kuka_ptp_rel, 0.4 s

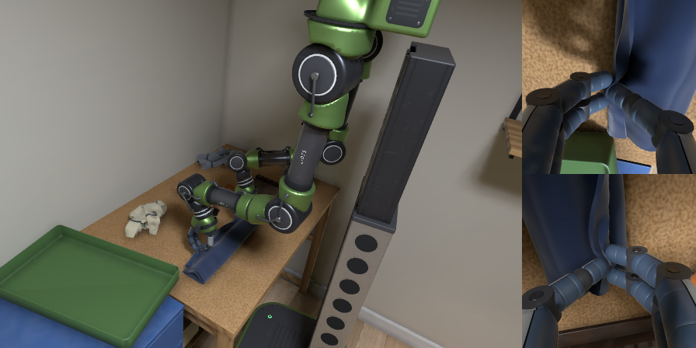R joints -24 -5 86 17 -108 33, 350 -77 60, 14 -2 -99, 98 -13 14, 0, tips 0 -9 144, 12 6 146, -12 4 146. L joints -10 -2 84 1 -112 3, 397 162 62, 16 -2 -99, -98 14 -16, 0, tips 0 7 146, 12 -6 147, -12 -7 147. Torso joints 816. Base. Camera -36 956 939, 25 -81 -52, -92 -37 13

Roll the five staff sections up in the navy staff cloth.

R: PTP_REL {A1 0.21, A2 0.43, A3 -0.19, A4 -0.07, A5 -0.30, A6 -0.14}
R: GRIP(28.1)
R: SET_thumb({thumb_x 0.0, thumb_y -33.6, thumb_z 11.6})
R: SET_index({index_x 0.0, index_y 33.0, index_z 8.5})
R: SET_middle({middle_x 0.0, middle_y 33.6, middle_z 8.0})
L: PTP_REL {A1 0.05, A2 0.65, A3 -0.47, A4 -0.03, A5 -0.19, A6 -0.05}
L: GRIP(28.5)
L: SET_thumb({thumb_x 0.0, thumb_y 37.2, thumb_z 10.9})
L: SET_index({index_x 0.0, index_y -31.5, index_z 6.9})
L: SET_middle({middle_x 0.0, middle_y -33.2, middle_z 8.0})
